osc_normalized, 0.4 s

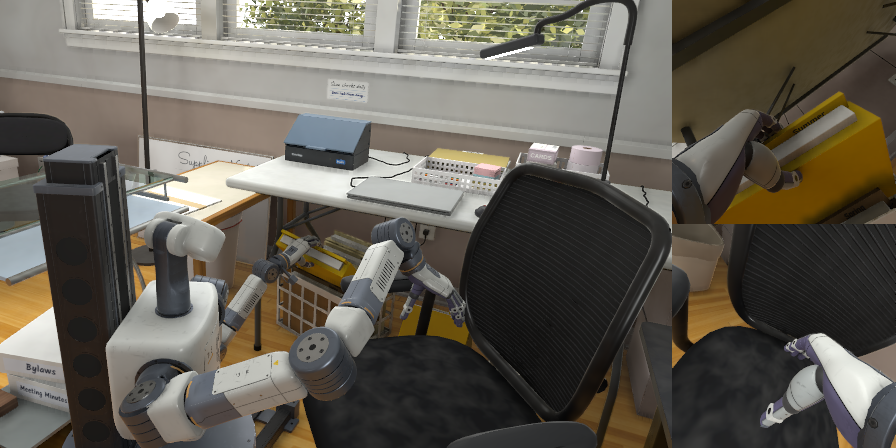R 621 13 624, 0 0 -100, 100 0 0, 96, tips 15 -12 123, 21 106 124, 4 106 125, -13 107 122, -28 104 102. L 354 727 442, 58 67 -46, -39 -27 -88, 57, tips 17 -10 125, 20 -82 126, 4 -81 125, -12 -81 122, -27 -90 109. Base. Camera 357 -1010 1221, 4 94 -35, 100 -2 5

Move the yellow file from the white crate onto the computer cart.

[0.000, 0.000, 0.000, 0.000, 0.000, 0.000, -1.00, 0.000, 0.000, 0.000, 0.000, 0.000, 0.000, 0.000, 0.000, 0.000, 0.000, 0.000, 0.000, 0.000, 0.000, 0.000, -0.055, -0.141, 0.144, 0.029, 0.032, 0.026, 0.14, -0.014, 0.004, -0.005, 0.000, 0.000, 0.000, 0.000, 0.000, 0.000, 0.000, 0.000, 0.000, 0.000, 0.000, 0.000, 0.000, 0.000, 0.000]
